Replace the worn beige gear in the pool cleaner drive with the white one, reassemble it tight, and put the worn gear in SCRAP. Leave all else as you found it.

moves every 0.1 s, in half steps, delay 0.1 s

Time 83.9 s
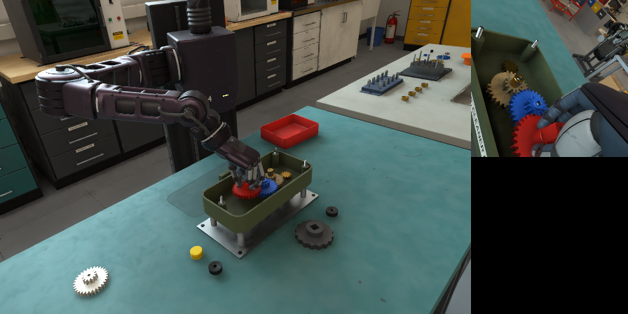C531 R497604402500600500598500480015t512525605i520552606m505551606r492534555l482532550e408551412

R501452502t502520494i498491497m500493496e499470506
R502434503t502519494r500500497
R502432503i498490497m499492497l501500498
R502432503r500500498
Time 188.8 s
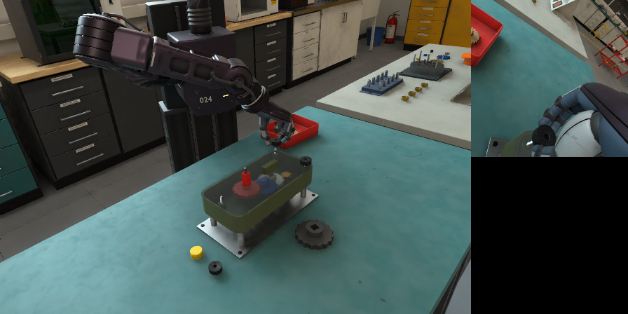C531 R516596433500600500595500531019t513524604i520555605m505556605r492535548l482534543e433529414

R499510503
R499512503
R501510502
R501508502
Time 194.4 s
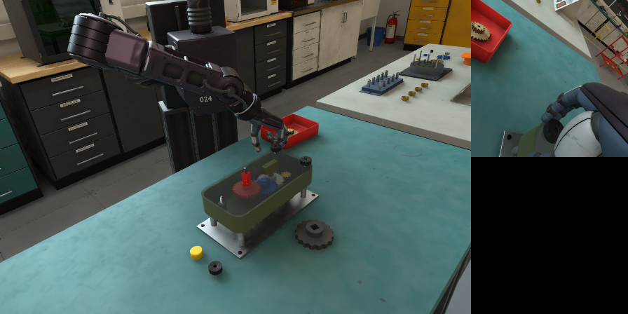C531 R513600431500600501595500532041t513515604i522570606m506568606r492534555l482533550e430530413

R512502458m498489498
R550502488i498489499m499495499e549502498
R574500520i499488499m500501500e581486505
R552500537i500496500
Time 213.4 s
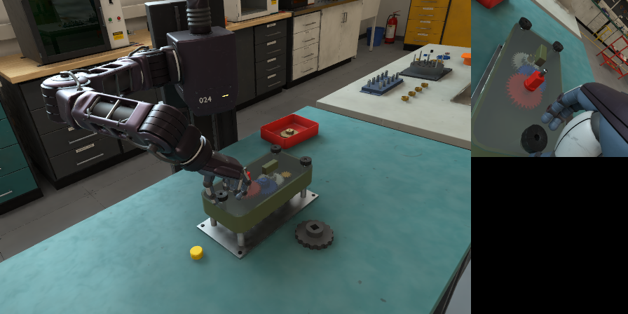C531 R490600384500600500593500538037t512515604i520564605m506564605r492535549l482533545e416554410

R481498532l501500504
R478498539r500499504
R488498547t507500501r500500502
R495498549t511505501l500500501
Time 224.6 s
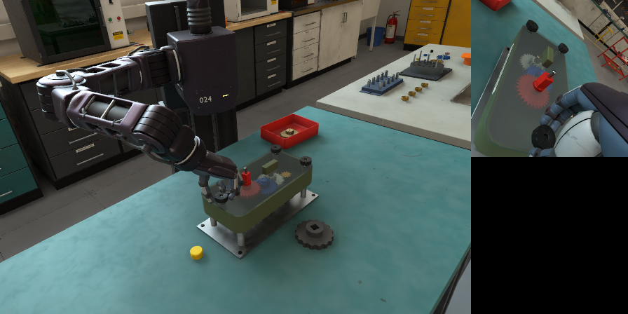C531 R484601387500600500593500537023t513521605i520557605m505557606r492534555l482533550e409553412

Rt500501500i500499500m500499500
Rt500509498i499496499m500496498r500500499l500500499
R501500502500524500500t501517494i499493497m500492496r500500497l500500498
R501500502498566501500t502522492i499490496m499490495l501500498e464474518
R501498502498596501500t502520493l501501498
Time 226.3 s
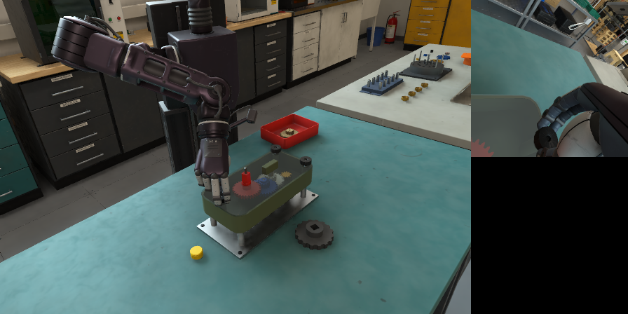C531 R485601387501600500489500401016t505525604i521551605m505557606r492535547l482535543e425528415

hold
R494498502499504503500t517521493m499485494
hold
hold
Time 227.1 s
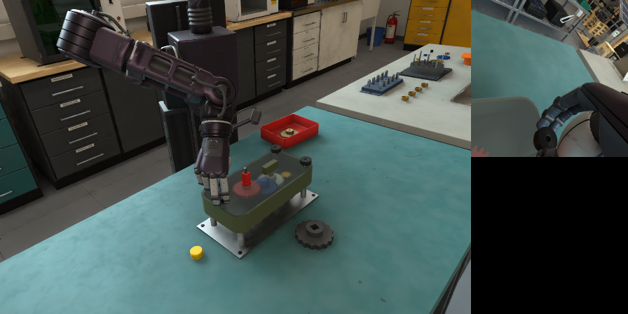C531 R485600387500600499487499401019t505523604i522552605m506558606r492536547l482535543e426526416

R494482502t502492500i500510500m500508499r500500501l500500501e501482509
R501478504501500502500t503499500i499503500m500500499r500500502l500499503
R517468503501488502500t504491500i499512500m500508499r500499503
R534464501500472500500t504493500m500505500r500497504l501498504
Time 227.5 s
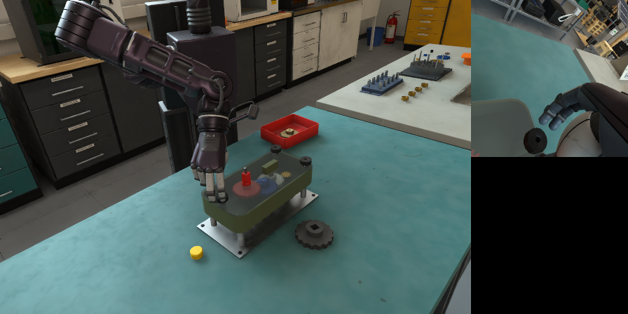C531 R485596386500600500489500401031t508517604i521560605m506562605r492535549l482534545e426523418

R553480500500454500500t504493500i499508500r500499505l500499503
R567500498500440500500l500500502
R575514497500432500500r500501503l500500501e515520487
R578516497500430500500r500500502l500500501e520522486
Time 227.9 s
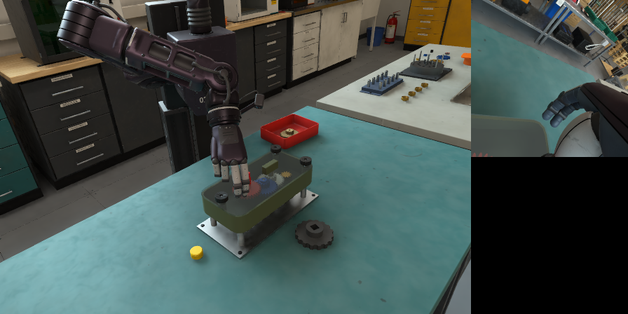C531 R497594386500600500526500404044t512511604i520567605m506567605r492534554l482534548e428524416

R577516498500430500500l501499502e523526484
R577516498500430500500e523530484
R577516498501430497500e530534484
R577518498501430497500
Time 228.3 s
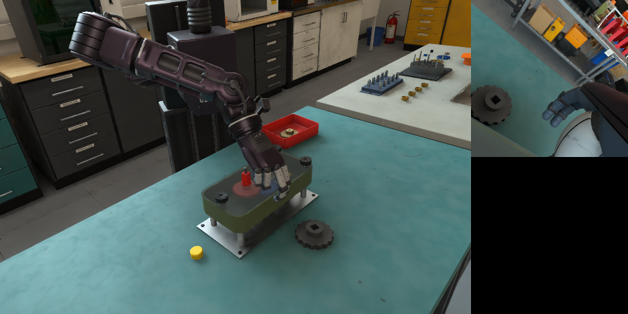C531 R514598385499600500572501431044t512510604i520567605m506567605r492534555l482533550e434530413

R577516498501432497500
R574518498499434498500
R567528498499440498500
R555542499500450500500
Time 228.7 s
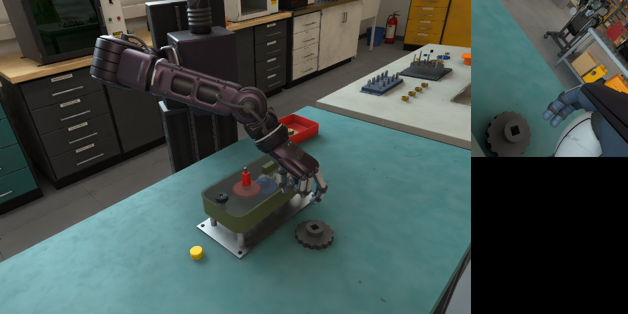C531 R527603384499600500595501468044t512510604i520567605m506567605r492534555l482533550e442541410

R536556500500466500500
R521560503499482498500
R509542503499492498500
hold
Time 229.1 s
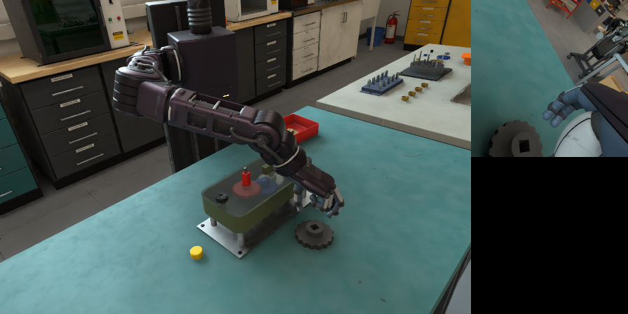C531 R531612384500600500598500479044t512510604i520567605m506567605r492534555l482533550e447553408

hold
hold
R498522501e504506499
R498544501
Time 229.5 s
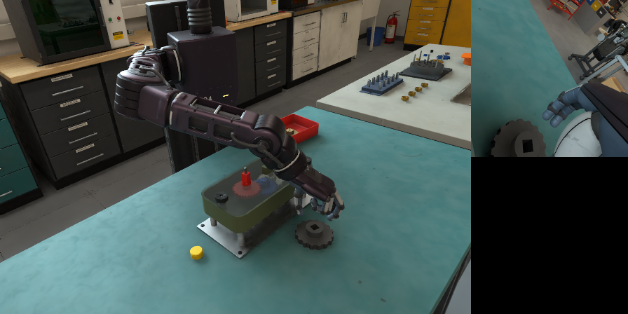C531 R531615384500600500598500480044t512510604i520567605m506567605r492534555l482533550e447553408

R499550503
R501538502t500506500i500495500m500495500
R501524502
R501514502i500495500m500495500
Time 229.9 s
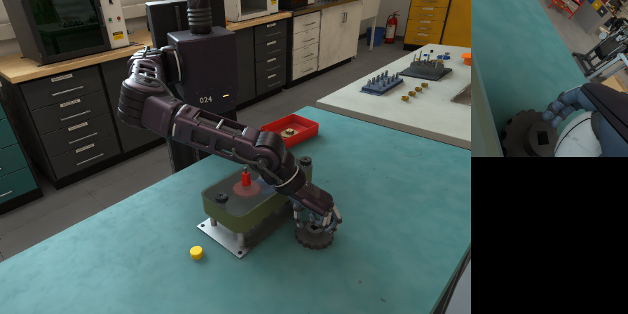C531 R531622384500600500598500480037t512514604i520564605m506564605r492534555l482533550e448558408

Rt500504500i500495500m500495500
Rt500503500i500495500m500495500
Rt500503500i500495500m500497500
Ri500499500
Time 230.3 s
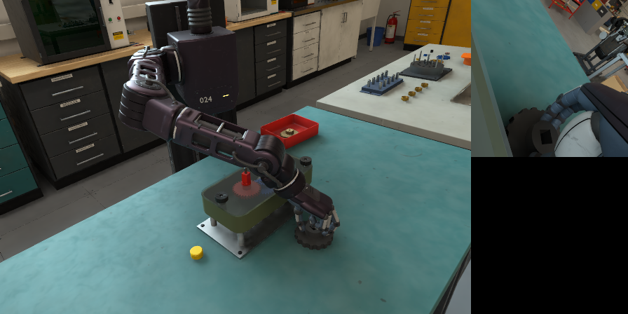C531 R531623384500600500598500480031t512516604i520560606m506560606r492534555l482533550e448559408

Rt501509499i499498500m499497499r500500499l500500499
R501496504t502515497i499495499m499494498r500500497l500500498
R501486504t502515497
R499462503t501516497i499491498m500491497l501500498
R499428503r500500498l501500498
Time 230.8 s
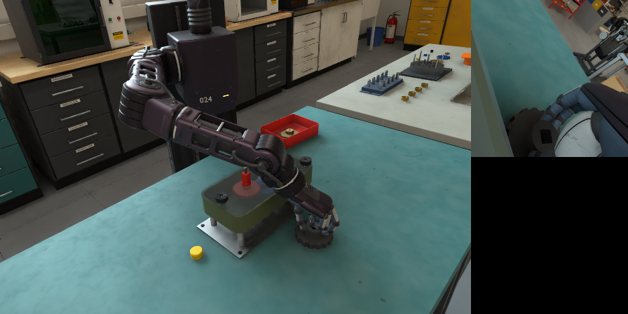C531 R531620384500600500598500480029t513518604i520560606m505560605r492534553l482533548e448557408

R493404507500496500500t500515497r500500498e482446502
R480396514500492500500r500500498l500500498e466442504
R461402522500484500500e451450502
R444414531500476500500r499500498l500500498e433466502
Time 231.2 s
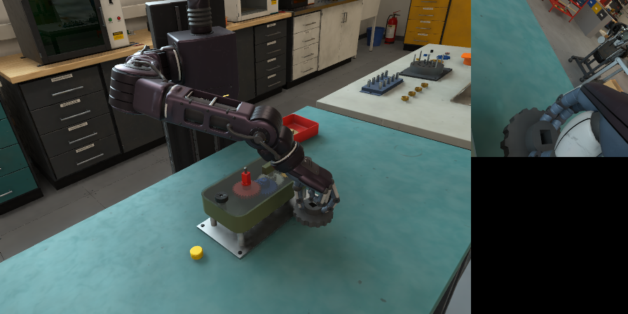C531 R527601386500600500599500485029t512518605i520559605m505560605r492534551l483533545e441546409

R426426541500470500500e420474504
R412438548500464500500e408484507
R401446553501460502500r500501498l500501499e406492511
R398450556501456502500e406498516
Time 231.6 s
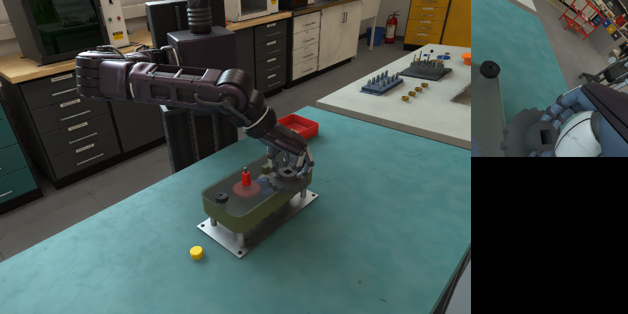C531 R513589393501600499600499505029t512518605i520559605m505560605r491534549l482533544e424542410

R412468548501462502500
R441498533501474502500
R471518518501486502500
R491514508
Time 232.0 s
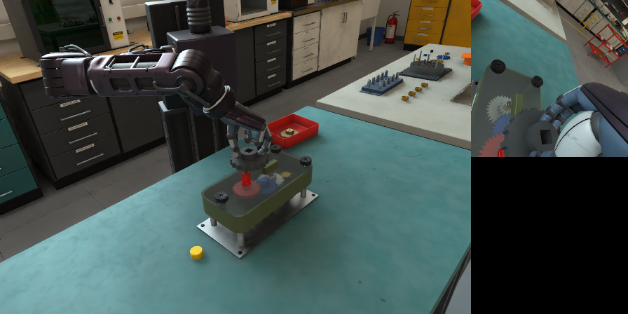C531 R497585401500600499596500526029t512518605i520559605m505560605r492534548l482534543e412544412

hold
hold
hold
R501502502504500502500
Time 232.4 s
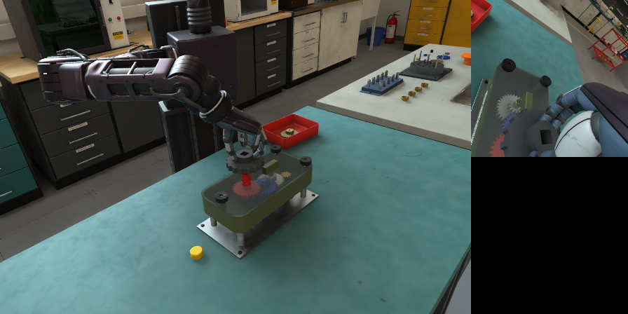C531 R497586402500600500596500528029t512518605i520559605m505560605r492534548l482534543e412544412

R501508502
R502520503504500502500
R501528502
R501526502
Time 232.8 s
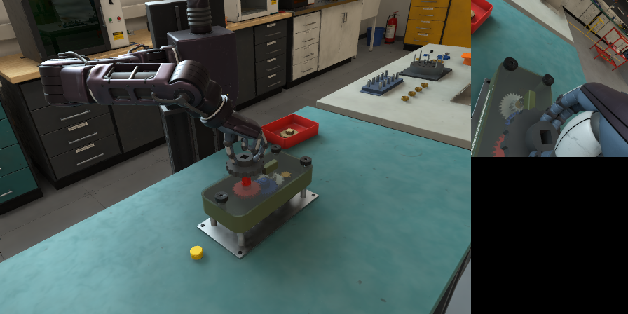C531 R497591402499600502596501528029t512518605i520559605m505560605r492534548l482534543e413546411

R501516502
R502510503
R502510503
hold
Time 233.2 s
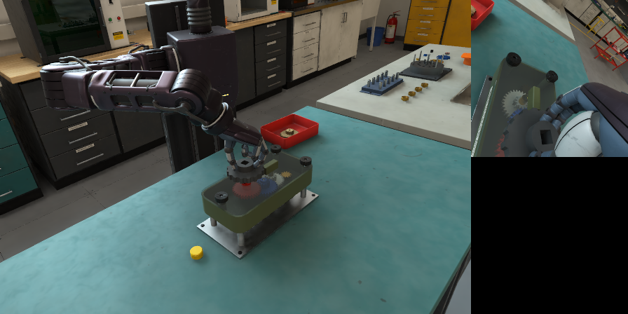C531 R497592402499600502596500528029t512517605i520559605m505559605r492534548l482534543e413548411

Rt501516496i499493498m500493498r500501499l500501499
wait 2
R502502499
R502498499
R503498501498496501500
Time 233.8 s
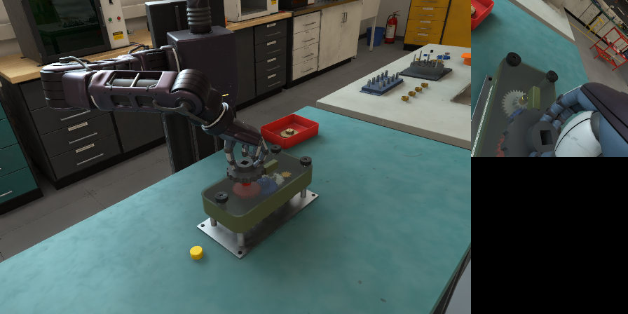C531 R497592401499600502596501528029t512517604i520559605m505559605r492535547l482535542e413548411

R502498503498494501500
R502498506500494500500
R500498507
R498500504500500500500
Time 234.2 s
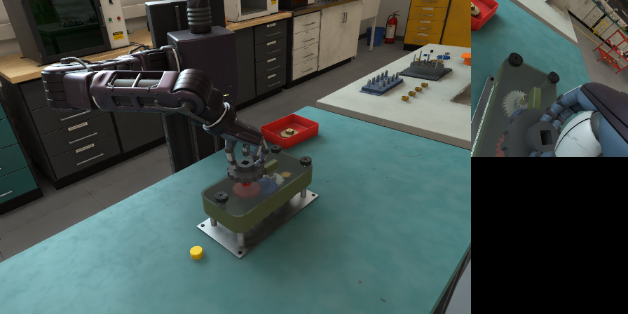C531 R497592402499600502595501531029t512517604i520559605m505559605r492535547l482535542e413548411

R497500502500504500500
R497500499500508500500
R499500498500508500500
R502500499500506500500e501490502
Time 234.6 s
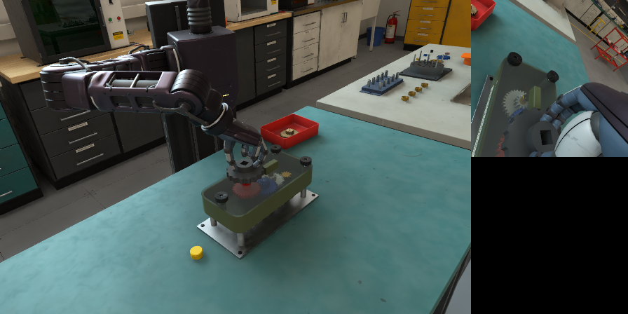C531 R497592401499600502596500527029t512517604i520559605m505560605r492535547l482535542e412548411

R506500501500506500500e501490502
R505498504498502501500
hold
R502498506500496500500
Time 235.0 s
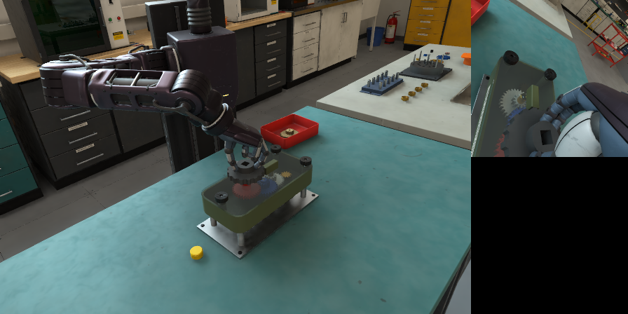C531 R497592401499600502597501525029t512517604i520559605m505560605r492535547l482535542e413546412

R500500507500494500500
R501502504
R500504500
hold
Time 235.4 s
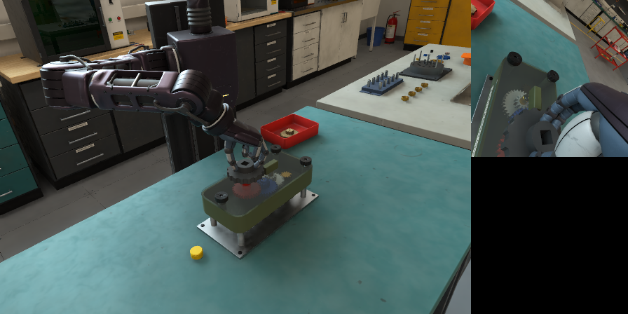C531 R497593402499600502596501528029t512517604i520559605m505560605r492535547l482535542e413547411

hold
hold
R502516503
R502532503
R499528503
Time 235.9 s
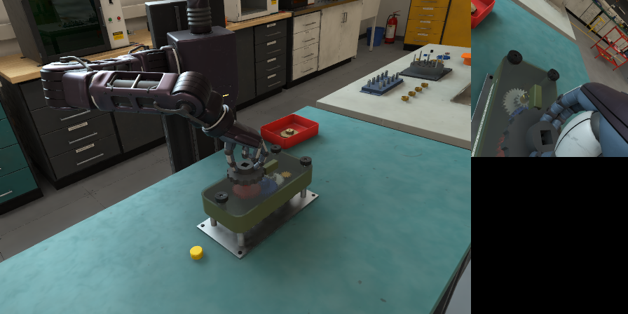C531 R497595402499600502596501528029t512517604i520559605m505560605r492535547l482535542e413549411

R499512503
hold
hold
hold
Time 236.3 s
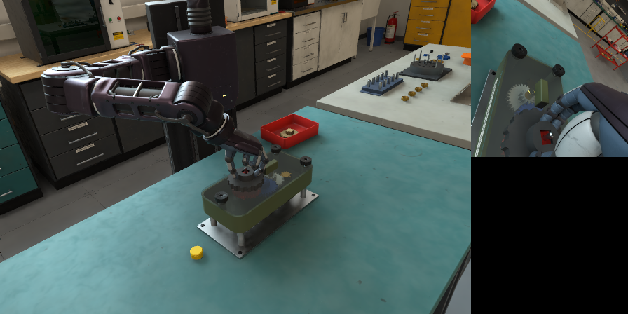C531 R497597402499600502596501528029t512517604i520559605m505560605r492535547l482535542e413550411

R501500502t500508499i500496500m500497500
R501498502t499500500i500499500m500499500
R501496502t500498500i500502500m500502500
R501492502t500496500i500504500m500504500
R501480502t501494500i500507500m500507500r500500501l500500501
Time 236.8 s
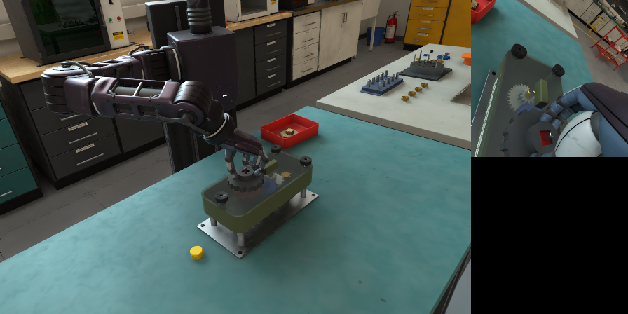C531 R497596402499600502596501528035t511514604i520562605m505563605r492535547l482535542e413549411

R497470499500502500500t501501500i500501500m500501500r500498502l500499503
R479464480500512500500t501503500i500498500m500498500r500499505
R454464454500524500500t501505500r500499504l501499505
R426480427497538499500l500500503e444490524
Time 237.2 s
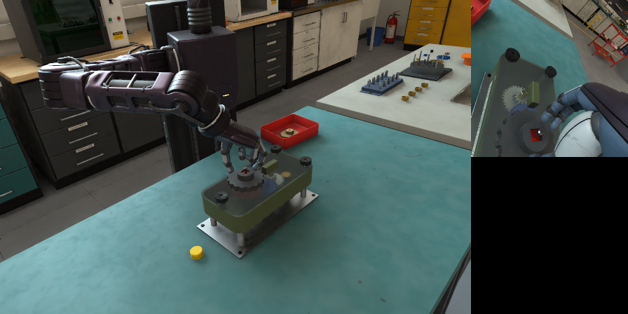C531 R493590397499600502598501520034t512516604i520562605m505562605r492534551l482534546e409547413

R411502413497546499500r500500502l500500503e434502528
R411526413497546499500e442514525
R420542422498540501500r500500502e455524519
R440566441498532501500l500500501e469530511
